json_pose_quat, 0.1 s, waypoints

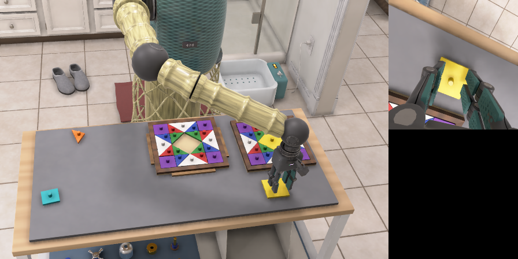R 825 201 907, 0 0 -100, 14 -99 0, 40. Base. Camera 1800 -341 2124, -71 17 -68, 18 98 6
{"arm": {"position": [0.825, 0.201, 0.907], "rotation": [0.002, 0.998, 0.068, 0.000], "gripper": 0.040}, "base": [0.000, 0.000, 0.000]}

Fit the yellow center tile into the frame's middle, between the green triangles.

{"arm": {"position": [0.824, 0.200, 0.895], "gripper": 0.027}, "base": [0.001, 0.000, 0.000]}
